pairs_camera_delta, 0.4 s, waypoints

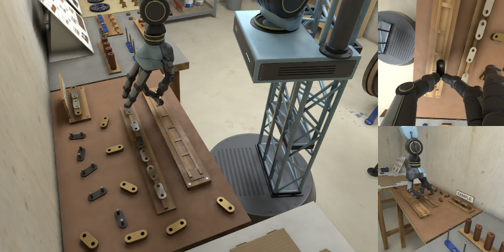R -110 -115 987, -5 76 64, -88 28 -39, 3, tips 0 -14 175, 30 108 170, 0 12 177, -30 95 176. Camera 672, -1 -74 -67

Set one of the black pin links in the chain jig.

position x=-18 y=-31 z=+55 rotation rx=+0.2 ry=+4.6 rz=+4.2 grip=-3 thumb thumb_x=+0 thumb_y=+8 thumb_z=-4 index index_x=+0 index_y=+0 index_z=+0 middle middle_x=+0 middle_y=-14 middle_z=-6 ring ring_x=+0 ring_y=+0 ring_z=+0
